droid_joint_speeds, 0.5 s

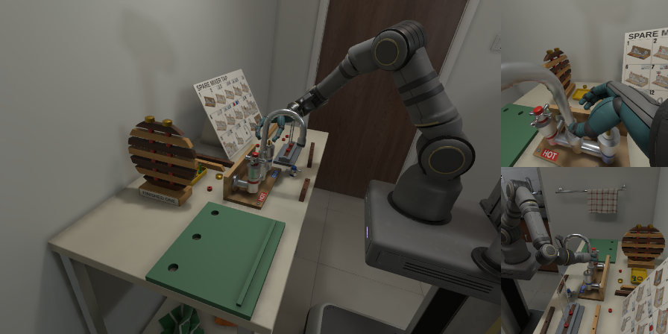R joints 6 31 -33 107 87 73 -64, 503 -71 164, 5 79 -62, 100 -6 0, 37, tips 12 15 104, 20 64 105, 5 64 105. Torso joints 573. Base. Camera 303 693 493, 27 -83 -49, -94 -34 6

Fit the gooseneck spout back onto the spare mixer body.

[-0.05, 0.01, 0.06, 0.09, 0.08, -0.08, -0.08, 0.68, 0.001, 0.003, 0.000, -0.001, -0.004, 0.001, 0.000, -0.005, 0.001, 0.000, 0.000, 0.000, 0.000]
